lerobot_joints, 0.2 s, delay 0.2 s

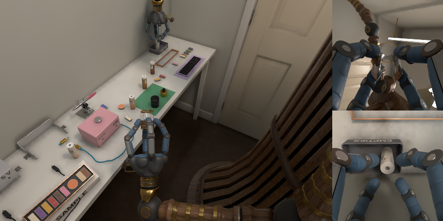R joints 27 75 104 44 91 71 85, 599 -829 892, 0 2 -100, 93 37 0, 47, tips 0 -33 179, 34 0 179, 0 33 179, -34 0 179. L joints -54 -12 47 82 137 -86 147, 501 48 1008, 17 -80 57, 95 30 14, 38, tips 0 28 177, 29 0 178, -1 -29 178, -28 0 178. Torso joints 469. Base. Camera 395 495 1548, 6 -69 -72, -99 -12 3
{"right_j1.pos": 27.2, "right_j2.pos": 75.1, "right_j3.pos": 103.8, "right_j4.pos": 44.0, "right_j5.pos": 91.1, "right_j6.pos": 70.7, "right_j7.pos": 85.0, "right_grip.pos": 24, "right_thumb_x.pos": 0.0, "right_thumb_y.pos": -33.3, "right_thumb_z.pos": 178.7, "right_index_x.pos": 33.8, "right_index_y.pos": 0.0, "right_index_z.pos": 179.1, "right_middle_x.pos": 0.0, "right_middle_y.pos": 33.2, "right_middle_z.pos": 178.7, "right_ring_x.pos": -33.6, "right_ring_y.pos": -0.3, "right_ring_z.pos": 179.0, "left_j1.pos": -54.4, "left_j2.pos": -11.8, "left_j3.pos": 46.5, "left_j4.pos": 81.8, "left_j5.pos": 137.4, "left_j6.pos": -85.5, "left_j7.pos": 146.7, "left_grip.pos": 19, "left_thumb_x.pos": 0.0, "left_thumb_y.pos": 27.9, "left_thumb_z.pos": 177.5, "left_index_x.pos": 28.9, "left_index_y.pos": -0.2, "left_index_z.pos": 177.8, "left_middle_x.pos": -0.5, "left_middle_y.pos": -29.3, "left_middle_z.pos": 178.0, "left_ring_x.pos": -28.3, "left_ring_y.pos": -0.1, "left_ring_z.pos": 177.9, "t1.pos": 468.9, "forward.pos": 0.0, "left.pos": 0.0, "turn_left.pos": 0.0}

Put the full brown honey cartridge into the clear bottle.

{"right_j1.pos": 14.9, "right_j2.pos": 79.7, "right_j3.pos": 105.5, "right_j4.pos": 63.8, "right_j5.pos": 92.5, "right_j6.pos": 72.5, "right_j7.pos": 72.8, "right_grip.pos": 24, "right_thumb_x.pos": 0.0, "right_thumb_y.pos": -33.6, "right_thumb_z.pos": 178.4, "right_index_x.pos": 33.7, "right_index_y.pos": 0.0, "right_index_z.pos": 179.1, "right_middle_x.pos": 0.0, "right_middle_y.pos": 33.0, "right_middle_z.pos": 178.7, "right_ring_x.pos": -34.1, "right_ring_y.pos": -0.3, "right_ring_z.pos": 178.3, "left_j1.pos": -54.4, "left_j2.pos": -11.8, "left_j3.pos": 46.5, "left_j4.pos": 81.8, "left_j5.pos": 137.4, "left_j6.pos": -85.5, "left_j7.pos": 146.7, "left_grip.pos": 12, "left_thumb_x.pos": -4.0, "left_thumb_y.pos": 1.9, "left_thumb_z.pos": 162.5, "left_index_x.pos": -10.0, "left_index_y.pos": 0.0, "left_index_z.pos": 150.9, "left_middle_x.pos": 1.0, "left_middle_y.pos": 11.7, "left_middle_z.pos": 150.0, "left_ring_x.pos": 9.7, "left_ring_y.pos": -2.2, "left_ring_z.pos": 153.9, "t1.pos": 468.9, "forward.pos": 0.0, "left.pos": 0.2, "turn_left.pos": 0.0}
